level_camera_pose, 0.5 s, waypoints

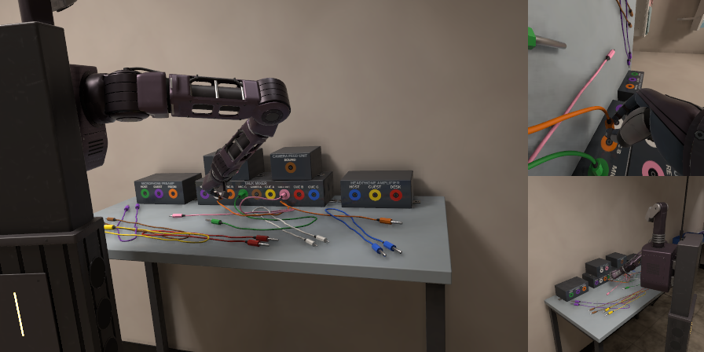R -161 310 1341, 28 66 70, -93 0 37, 3, tips 12 28 104, 13 50 105, 6 38 53, -9 36 47, -18 35 43. Base. Camera 363, -2 19 98, 100 8 0
R460578585528566570407500537003t500500500i500500500m500500500r500500500l500500500 B500500500

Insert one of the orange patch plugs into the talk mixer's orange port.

R460579586528566570407500538000t501509497i502491497
